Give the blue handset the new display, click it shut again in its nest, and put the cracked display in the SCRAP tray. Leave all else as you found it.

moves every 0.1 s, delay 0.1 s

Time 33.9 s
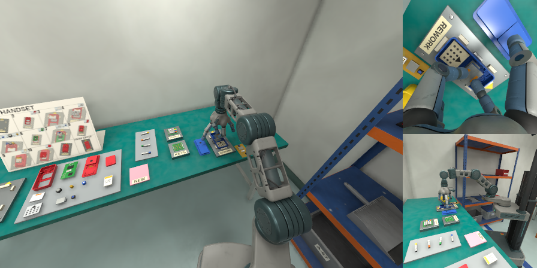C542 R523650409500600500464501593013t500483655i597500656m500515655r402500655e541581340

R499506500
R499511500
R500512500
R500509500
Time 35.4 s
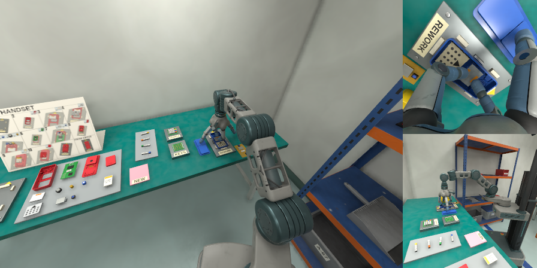C542 R522655409501600500464501593021t500479656i614500646m500520656r385500646e542582341

R509486496501510501500t500498501r494500494
R519487491501520500500
R526491487502532500500
R530494485503540501500
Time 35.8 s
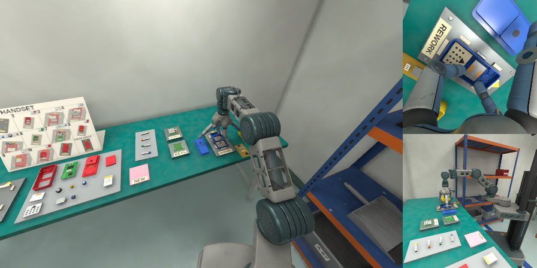C542 R528650407500600502484499599030t500475658i624500639m500524657r377500639e547575335

R531497485503543502500e524483480
R530499486502544502500r500500501
R529501486499545502500
R528502486498544502500r500500501
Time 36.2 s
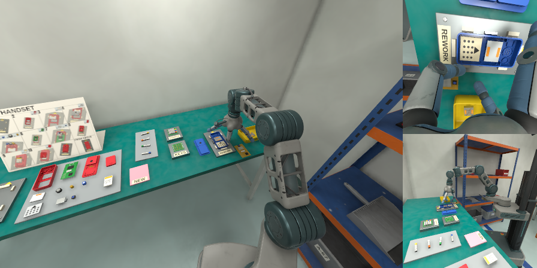C542 R541649401500600505547495588030t500475658i624500638m500524657r376500638e555569328

R530505486497542501500
R529508487496538501500
R521511491497528501500
R512513494499518500500
